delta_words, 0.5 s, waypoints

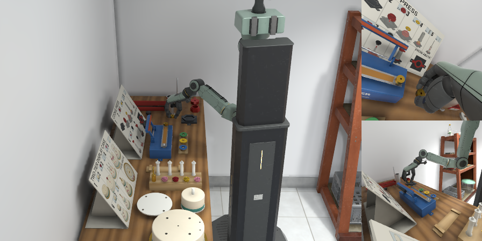R -45 1278 2421, -9 99 7, -92 -11 37, 17, tips 20 38 148, 30 73 150, 8 76 150, -13 50 69. Base. Camera 1388, 0 48 88, 100 0 0

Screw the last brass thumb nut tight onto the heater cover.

R left 30 up 60 near 100 tipaway 6 ccw 9 tipleft 15 close 16t502522493i498490497m500489496r500502498 B500500500
